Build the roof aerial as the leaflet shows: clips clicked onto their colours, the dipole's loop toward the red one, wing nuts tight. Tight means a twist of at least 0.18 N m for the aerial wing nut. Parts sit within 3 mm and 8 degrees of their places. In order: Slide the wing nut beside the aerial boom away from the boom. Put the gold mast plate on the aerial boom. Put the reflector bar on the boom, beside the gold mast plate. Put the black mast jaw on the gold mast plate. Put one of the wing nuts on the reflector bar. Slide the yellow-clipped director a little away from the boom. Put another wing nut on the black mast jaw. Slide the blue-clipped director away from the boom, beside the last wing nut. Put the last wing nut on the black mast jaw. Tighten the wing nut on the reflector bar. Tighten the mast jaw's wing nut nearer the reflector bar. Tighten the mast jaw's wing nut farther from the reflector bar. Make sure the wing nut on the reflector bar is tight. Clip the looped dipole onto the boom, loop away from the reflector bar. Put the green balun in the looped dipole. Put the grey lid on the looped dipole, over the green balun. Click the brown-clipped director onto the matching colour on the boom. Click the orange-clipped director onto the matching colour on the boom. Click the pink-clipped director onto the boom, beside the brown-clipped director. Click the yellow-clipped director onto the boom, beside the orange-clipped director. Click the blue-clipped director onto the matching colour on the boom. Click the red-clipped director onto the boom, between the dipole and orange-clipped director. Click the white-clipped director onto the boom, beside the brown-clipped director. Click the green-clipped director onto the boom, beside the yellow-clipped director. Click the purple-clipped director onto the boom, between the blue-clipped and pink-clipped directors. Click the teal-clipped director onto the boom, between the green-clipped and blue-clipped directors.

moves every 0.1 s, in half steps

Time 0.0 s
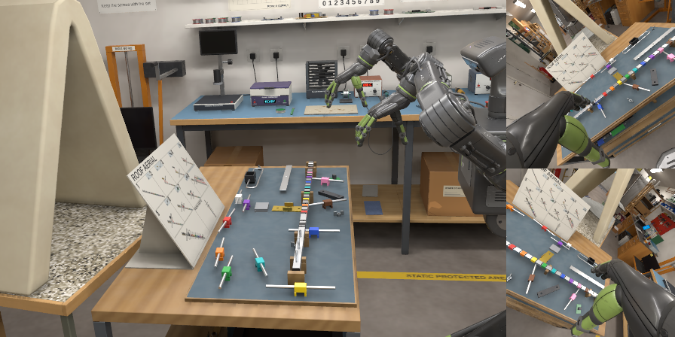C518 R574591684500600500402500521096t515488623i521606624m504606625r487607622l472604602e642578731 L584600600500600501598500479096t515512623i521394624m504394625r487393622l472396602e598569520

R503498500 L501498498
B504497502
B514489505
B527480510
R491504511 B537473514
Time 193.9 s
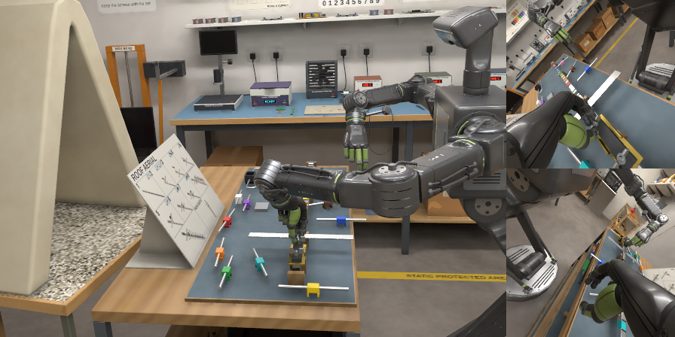C518 R582640664500600500486500401032t515523624i524571625m507571626r490540566l479539559e647591724 L519648558499600501447501415007t516464623i523440624m506443623r491460563l479461557e564595491

L506498505497620500500t499498500i500502500m500499501r500500497e439488603
L507498504497616500500t499499500i500501501l500500498e450486600
L504492501497550500500t499501500i500500501m500498501r499500497l500500498e479492545
L501488498497454500500t499501500r499499498e516502466
Re500502500 L501484493497398500500t499499500i500501500m500500501r499498500l500499500e540502418
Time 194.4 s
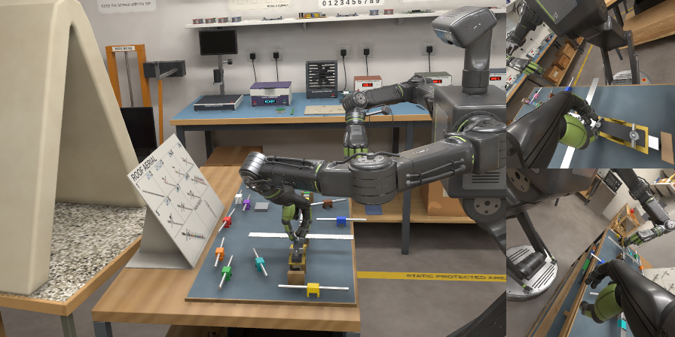C518 R582640664500600499486499401032t515523624i524571625m507571626r490540566l479539559e648591724 L520646559499600500423499436010t515466624i524440625m506441624r490460559l479460554e556594503

L499482489500384500500t499503501i500497500m500496501r500498505l500501506e553496406
L499486492500382500500r500500507e562492408
L501488496500384500500r500501505e563486419
L501494496502394501500t500501500i500499500e558484434
L500496497502410501500
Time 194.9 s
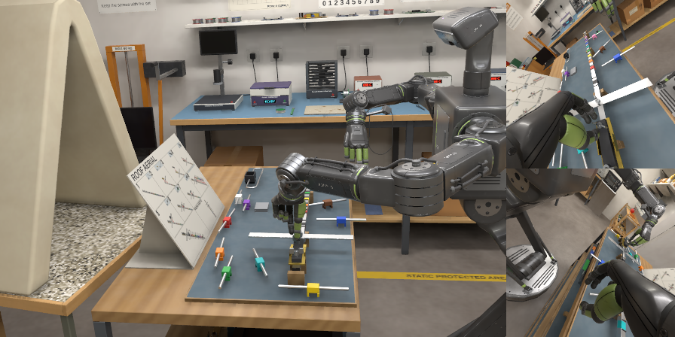C518 R582640664499600500485499401032t515523624i524571625m507571626r490540566l479539559e648591724 L519644557499600500516500401016t515469625i524437625m506437625r490460566l479461560e572591481

L503498497502418501500
L504498498502422501500
L504498498502424501500
L504498498500426500500
L504498498500424500500
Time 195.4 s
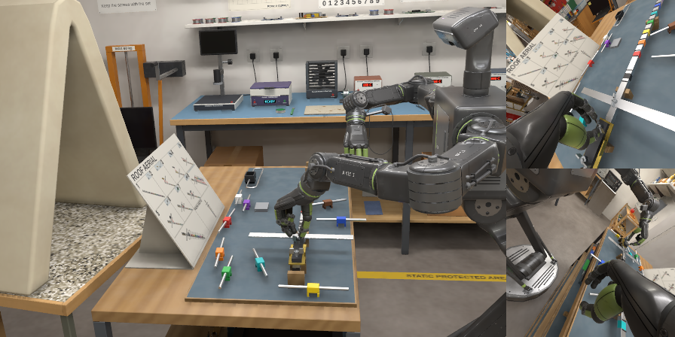C518 R582640664499600500486500401032t515523624i524571625m507571626r490540566l479539559e647592724 L520644557500600500577500436016t515469625i524437625m506437625r490460566l479461560e578588475

L504498498500420500500
L504498498502416501500
L503498500500406500500e455500543
L504498501500392500500
L504500501499384502500e428502588
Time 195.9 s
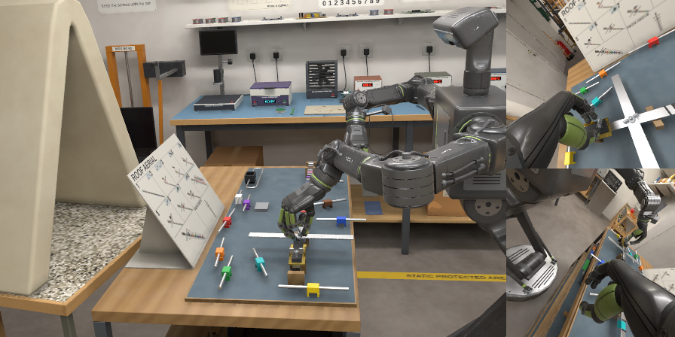C518 R582640664499600500486500401032t515523624i524571625m507571626r490540566l479539559e647591724 L521644557499600502598500520016t515469625i524437625m506437625r490460566l479461560e568588484

L504506501498380499500
Re500500500 L506512502498380499500e439488603
L509518502498382499500e449468604
L506512500497440500500e475472555
L501506496498534499500e509482484
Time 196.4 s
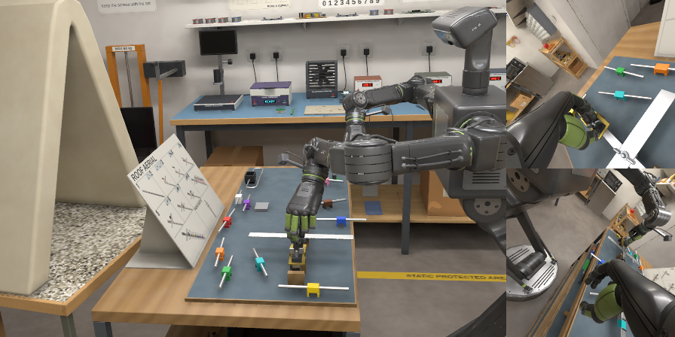C518 R582640664500600499486499401032t515523624i524571625m507571626r490540566l479539559e648591724 L521648558499600501556500583016t515469625i524437625m506437625r490460566l479461560e555585507

L499502492500592497500
L501498490498610499500e547486416
L500498494500614500500e558488413
L498500499500614500500
L497498500500606500500
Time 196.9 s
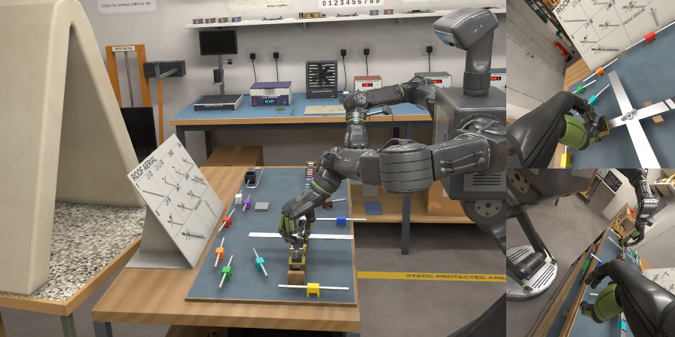C518 R582640664499600500485499401032t515523624i524571625m507571626r490540566l479539559e648592724 L521648557500600500600500496017t515469625i524437625m506437625r490460566l479461560e568582486

L497496500500596500500
L498498499500588500500i500501500e539496462
L498498499502580501500
L500498500503572500500
L500498500503566500500
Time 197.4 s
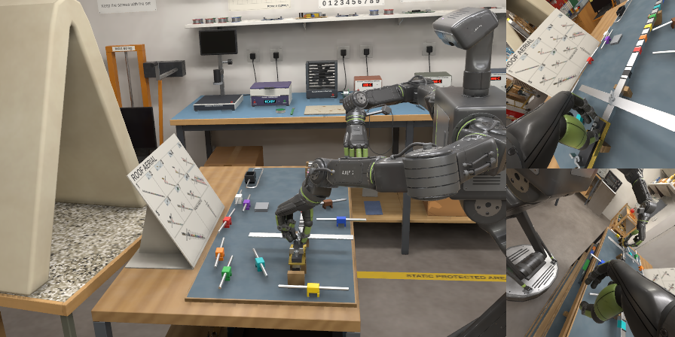C518 R582640664499600500485499401032t515523624i524571625m507571626r490540566l479539559e647592724 L520648557500600500570500428017t516469625i524437625m506437625r490460566l479461560e576582477

L497498500502566501500
L497498500500566500500t499499499i500502500
L499498502500566500500e485534511
Re500500500 L499498502500570500500t498498499
L502498501500582500500
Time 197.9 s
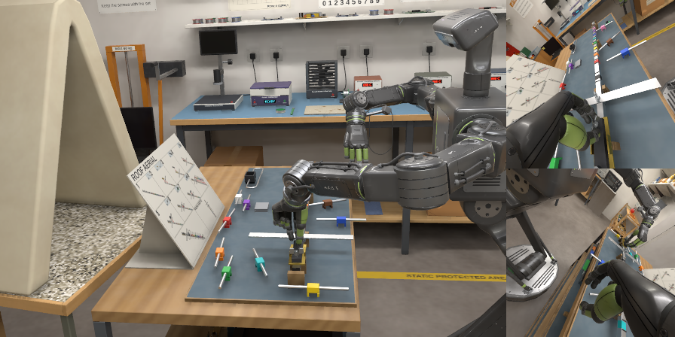C518 R582640664499600500486499401032t515523624i524571625m507571626r490540566l479539559e647592724 L519648558499600500513500401017t516469624i524438626m506437625r490460566l479461560e573588480

L500496503500594500500
L502500504500604500500t498498500
L503500505500610500500
L505500504498614499500
L506500502498614499500i500500499e445500598
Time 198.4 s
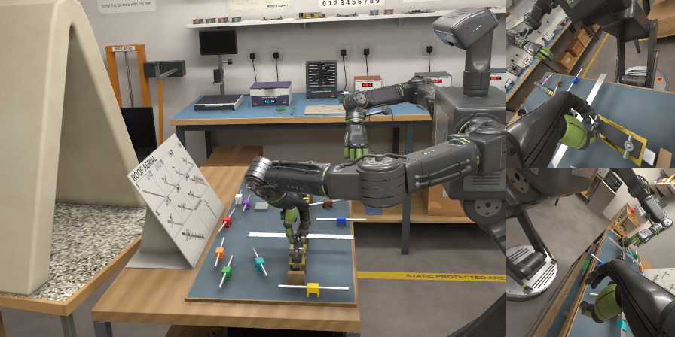C518 R582640664499600500486500401032t515523624i524571625m507571626r490540566l479539559e647592724 L520648559499600501424500435016t516469624i524438626m506437625r490460566l479461560e559593498

L506498502497614500500t498499500
L507496501497602500500
L503490500497526500500t497499500
L500486497497438500500e513492461
L500482494500392500500e534496418
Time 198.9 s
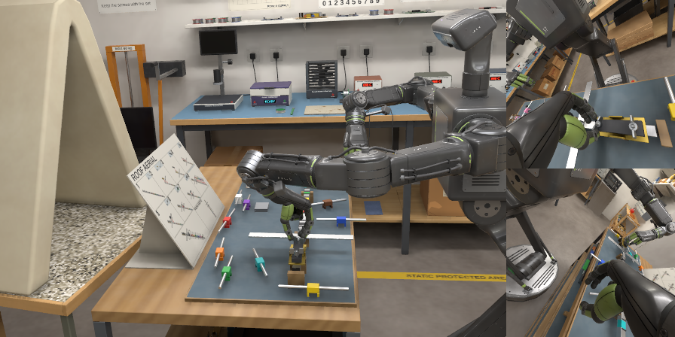C518 R582640664499600499485499401032t515523624i524571625m507571626r490540566l479539559e648592724 L520646559499600500413499450016t513468625i524438625m506437625r490460566l479461560e554592507

L499482492500382500500t500499499
L499488492500380500500t502500500i500500501
L500492494500382500500t502501500
L501496496502388501500e560486422
Re497500500 L501498496502396501500e554462441
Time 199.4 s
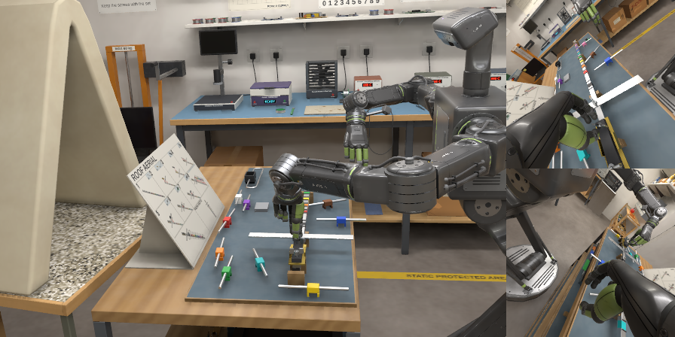C518 R582640664499600500485499401032t515523624i524571625m507571626r490540566l479539559e648592724 L519644558499600500503500400016t515469624i524438626m506437625r490460566l479461560e569590483

L501496496502406501500e543444460
L503496497502422501500
L504498498502432501500
L504500498500434500500e511474494
L504498498500434500500e503468503
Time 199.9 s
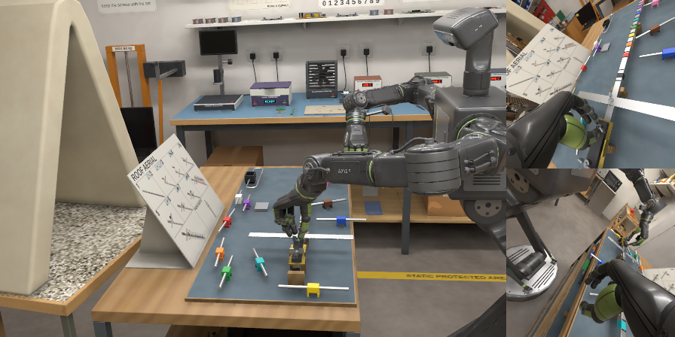C518 R582640664499600500486500401032t515523624i524571625m507571626r490540566l479539559e647592724 L520644557500600500567500426016t515469624i524438626m506437625r490460566l479461560e577580477

L504498498500434500500
L504498498500434500500
L504496498502430501500
L504498498502418501500
L503498500500408500500e452488551
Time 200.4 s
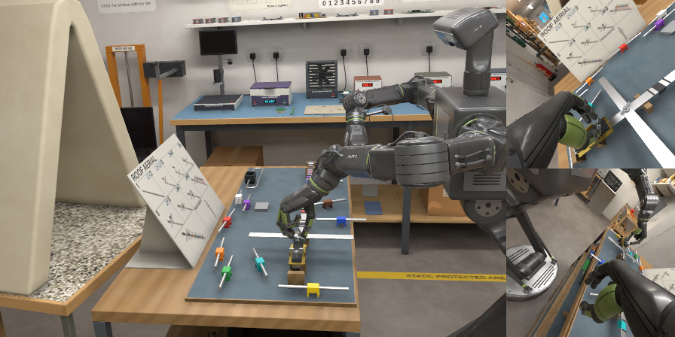C518 R582640664499600500486500401032t515523624i524571625m507571626r490540566l479539559e647592724 L521644557500600501599500486016t515469624i524438626m506437625r490460566l479461560e573578481

L504502501500396500500
L504506501500386500500e432494592
L506512502498382499500
L506514502498384499500e444510600
L507512501498422499500
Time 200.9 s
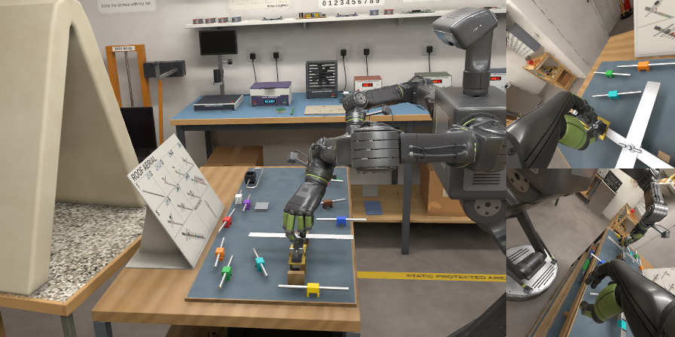C518 R582640664500600500486499401032t515523624i524571625m507571626r490540566l479539559e647592724 L521647558499600501564500577016t515469624i524438626m506437625r490460566l479461560e557578503

L506504500498468499500
hold
hold
hold
hold
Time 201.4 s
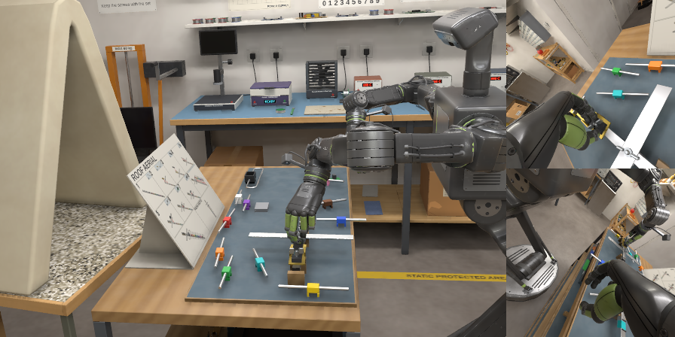C518 R582640664499600500486499401032t515523624i524571625m507571626r490540566l479539559e648592724 L522648558499600501559500581016t515469624i524438626m506437625r490460566l479461560e555578507

L500502497500516500500t501498500i500502500m500501500
L501504496500536500500t501491498i499505499m500504499r500500499l500500499
L500500494502560501500t501496499i500503499m500502499r500501500
L500498494502576501500t500501500i500499500m500501500r500500501l501500500e534490437
L500498494500584500500m500499501r500500501
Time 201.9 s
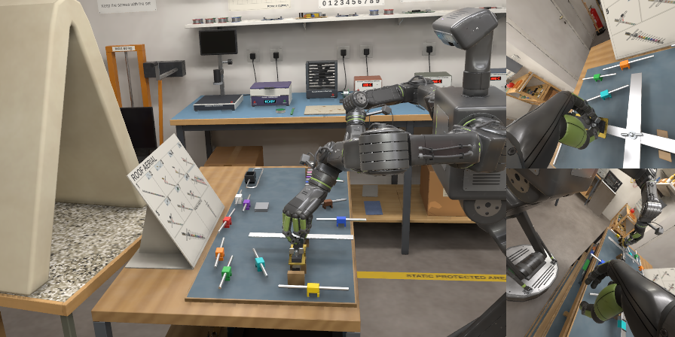C518 R582640664499600499486499401032t515523624i524571625m507571626r490540566l479539559e648592724 L521648557499600501586500551010t516465624i523441625m506440624r490460566l479461559e560577498

L498498496500586500500t499502501i500499500
L497498497500586500500
L498498499502584501500e549502442
L498498499502574501500
L498496499502562501500
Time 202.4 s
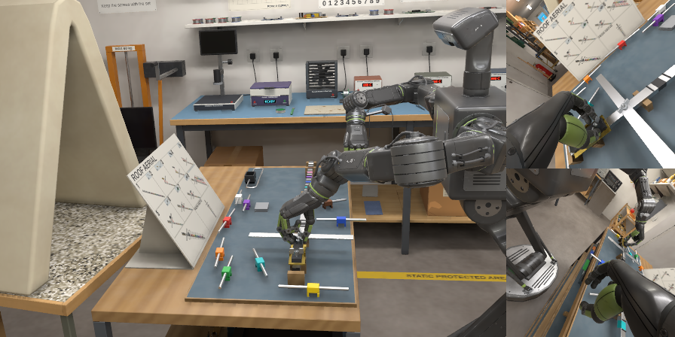C518 R582640664499600500485499401032t515523624i524571625m507571626r490540566l479539559e647592724 L520648557499600500596500471015t517469625i523438625m506439625r490460566l479461560e572578482

L500498500501556498500t498498499i501501500
L500498500501556498500t497497499i501502500
L500498500502556501500
L500498500502556501500t496497499e505492497
L500498500500556500500t496496499
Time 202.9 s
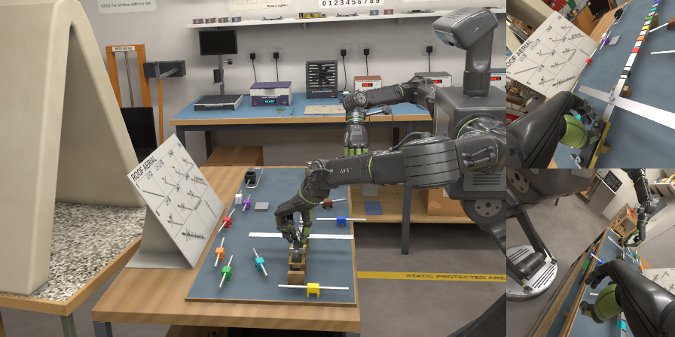C518 R582640664499600500486500401032t515523624i524571625m507571626r490540566l479539559e647592724 L520648557500600500572500431015t517469625i524438626m506439625r490460566l479461560e576577478

L500498500499556502500t495496499i500503499
L502498501500558500500
L502498501500558500500t493495499
L502498501500558500500t493494498i500504499
L502498501502554501500t492494498
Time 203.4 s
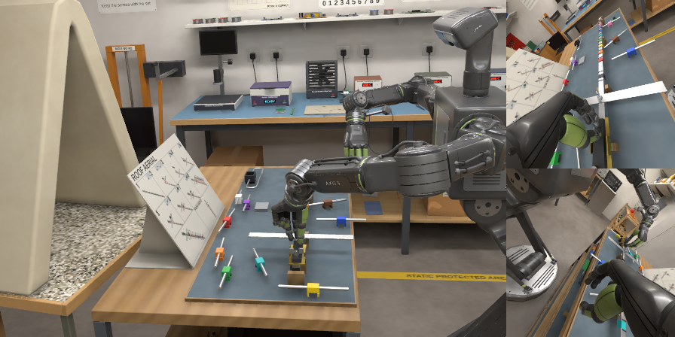C518 R582640664499600500486500401032t515523624i524571625m507571626r490540566l479539559e647592724 L519648558500600500523500403016t519469625i524438626m506439625r490460566l479461560e573582480

L502498501502542501500t491494498
L503498500502528501500t490493498i500505499
L503498500500522500500t490492497i499506498
L501498498500492500500t489492497
hold
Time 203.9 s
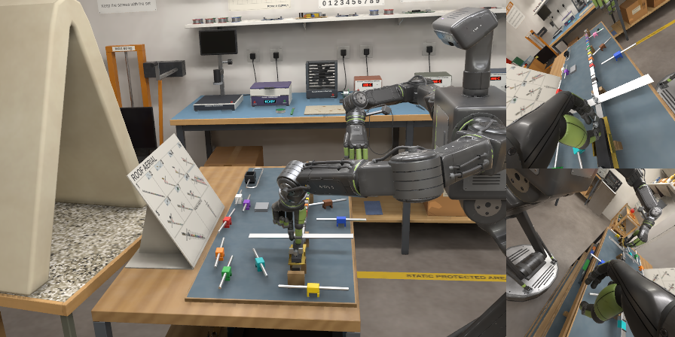C518 R582640664499600500486499401032t515523624i524571625m507571626r490540566l479539559e648592724 L519648558500600501512501401015t517468625i523438626m506439625r490460566l479461560e571585481

Lt489492497i500506498
Lt490492497i500507498
hold
L500496500500484500500t489496497i501503498m500496500
L501496498500454500500
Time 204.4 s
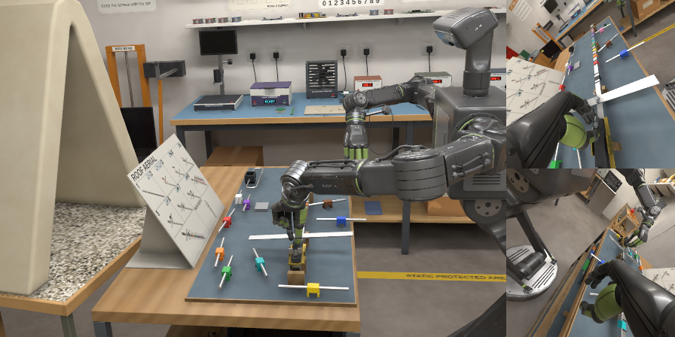C518 R582640664500600500486499401032t515523624i524571625m507571626r490540566l479539559e647592724 L519648558500600500523501403016t514468624i524438625m506437625r490460566l479461560e572584481

L503496500500452500500t490497497i500501499m500497500e516474488
L503494500502476501500i500501499
L502486501500494500500t495498498i500500499
L500474500500498500500t498498499
L500466497499484502500t500498499i499500500
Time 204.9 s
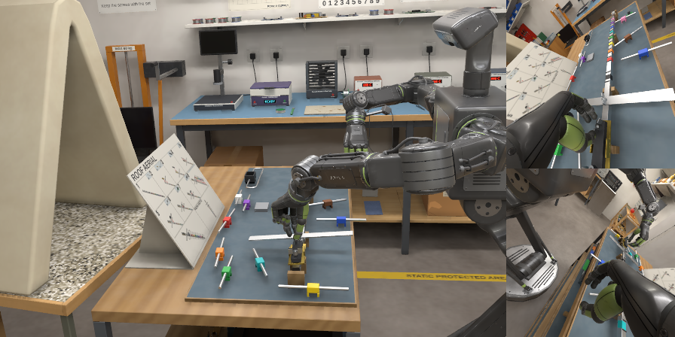C518 R582640664499600500486500401032t515523624i524571625m507571626r490540566l479539559e647592724 L519644558499600501542501409016t507468622i524438624m506435625r490460566l479461560e575580479

L502468494500458500500t504500500i500499501
L504472493500440500500t507503502i500498502
L505476488500432500500t506503502i500498501e515490489
L503480484500430500500t504502502e508502494
L499484480500426500500
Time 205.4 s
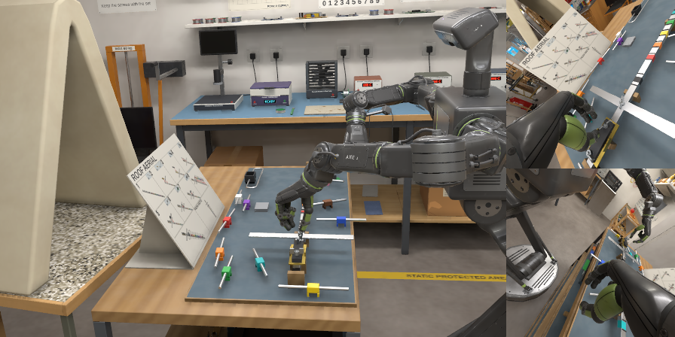C518 R582640664499600500485499401032t515523624i524571625m507571626r490540566l479539559e647592724 L519638554499600500585501447020t514470624i524436625m506435625r490460566l479461560e579576476

L497486476500414500500
L498488472500402500500
L501494469500398500500
L502498467500396500500e458482545
L502502464500394500500e453480557
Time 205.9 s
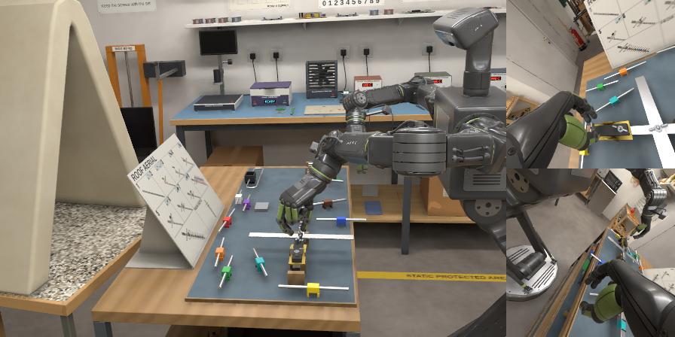C518 R582640664499600500486500401032t515523624i524571625m507571626r490540566l479539559e647592724 L519637546499600502593501536020t515470625i524436625m506435625r490460566l479461560e572573483

L501504466498394499500e453486560
L502510470500404497500e459498552
L503514476498420499500e466506545
L503518484498446499500e474510536
L502520494498470499500
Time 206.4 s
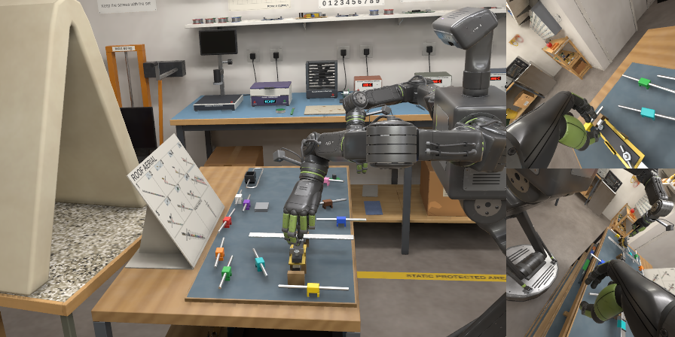C518 R582640664499600500486499401032t515523624i524571625m507571626r490540566l479539559e647592724 L519640541498600501549500587020t515470625i524436625m506435625r490460566l479461560e563573495

L503512497500486497500
hold
L503500497500500500500
hold
hold
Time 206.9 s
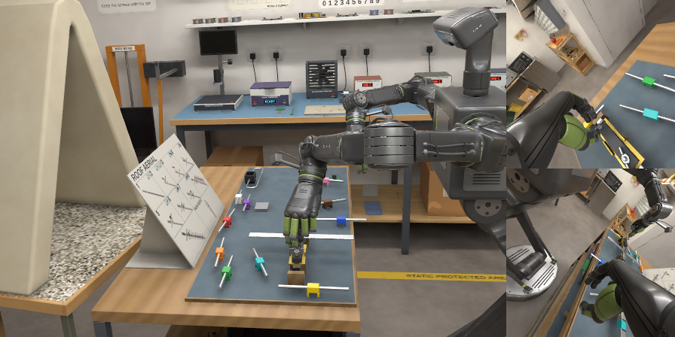C518 R582640664499600500486499401032t515523624i524571625m507571626r490540566l479539559e648592724 L519642540499600501544500590020t515470625i524436625m506435625r490460566l479461560e562574496

L501510498500498500500t500498500m500501500
L504520498500496500500t501493499i500502500m500503499r500500499l500500499
L504524498502496501500t500498500i500499500m500501500l500499500
L501518498502506501500t500501500i500502500m500501500
L498510496500548500500i500501500l500500501
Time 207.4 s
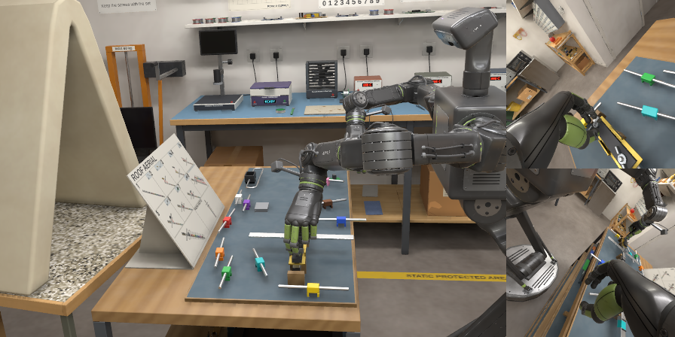C518 R582640664499600500486499401032t515523624i524571625m507571626r490540566l479539559e648592724 L519647541499600501548499588016t515468624i524437625m506437625r490460566l479460559e561576496

L500502494500594500500e547496435
L500498494500614500500
L500498494500618500500r500500501e577510413
L498498499502610501500
L498498499502602501500i500502500
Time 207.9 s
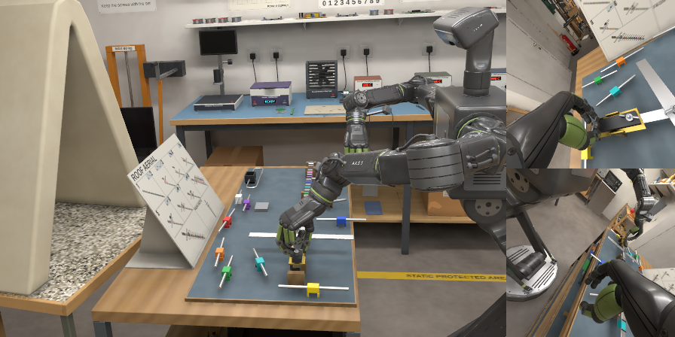C518 R582640664499600500485500401032t515523624i524571625m507571626r490540566l479539559e648591724 L518647539500600501600500505018t516470625i524436625m506437625r490460566l479461560e578578477

L498498499502592501500t499499500e554506460
L500496500502580501500
L500496500500570500500
L498498499500566500500t499499499
L497498500502566501500i500502499
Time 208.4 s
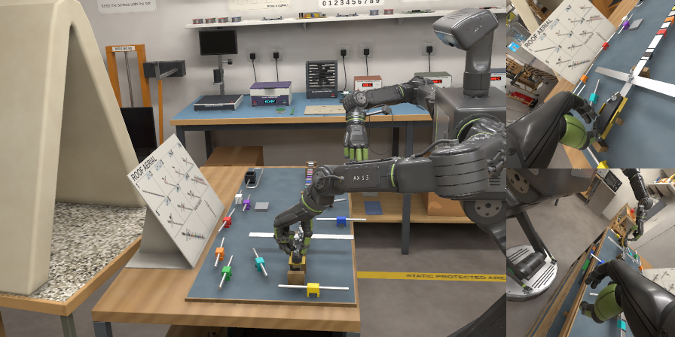C518 R582640664499600500485499401032t515523624i524571625m507571626r490540566l479539559e647592724 L517647539500600500579500439017t515469624i524437626m506437625r490460566l479461560e586579470

L499498502502564501500t499499499e496526499
L500496500500564500500i500502499
L500496500500570500500t499498500e482534508
L499496504500580500500t499499500e469548518
L500498503500590500500t500494499i499503500m500503499r500500499l500500499
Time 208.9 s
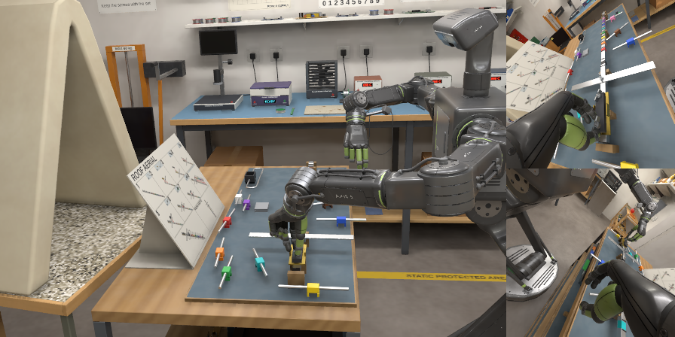C518 R582640664499600500486500401032t515523624i524571625m507571626r490540566l479539559e647592724 L517647540500600500524500403017t515470624i524438625m506437625r490460566l479461560e582588472

L502500504500602500500t500489497i499505499m500505498r500500497l501500497
L502500504500612500500
L503498505500616500500t500494498r500500497
L505498507500618500500t500499500i500502500m500500501r500500497l501500497e426500590
L506498505497620500500t499501500i500501500m500499501e434488594
